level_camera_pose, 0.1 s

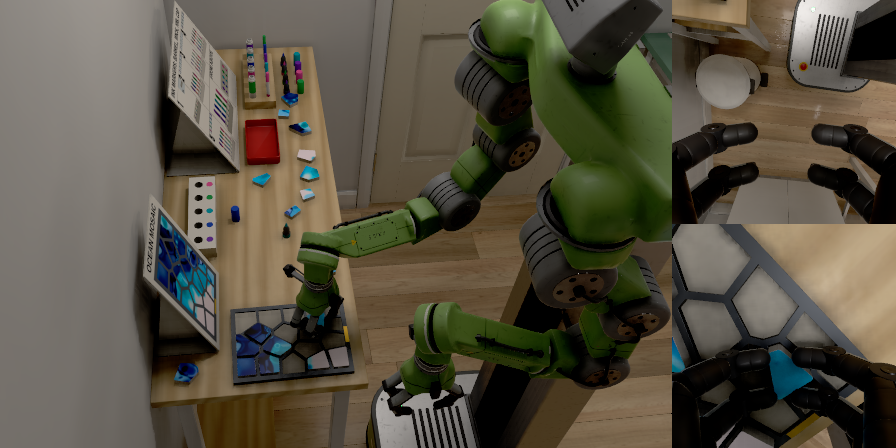R 13 1286 842, 0 100 1, 60 0 80, 15, tips 18 -17 130, 18 14 130, -18 13 131, -18 -14 131. L 206 1176 599, 0 100 0, 98 0 21, 40, tips 19 28 131, 18 -28 130, -18 -28 131, -18 28 130. Base. Camera 1302, 3 75 66, 100 -4 0
R503822460500600501560500580015t500500500i500500500m500500500r500500500 L551794400500600500598500521040t500500500i500500500m500500500r500500500 B500500500

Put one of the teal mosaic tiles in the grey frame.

R503823461500600500560500580000t500502499i500492495m500495497r500506497
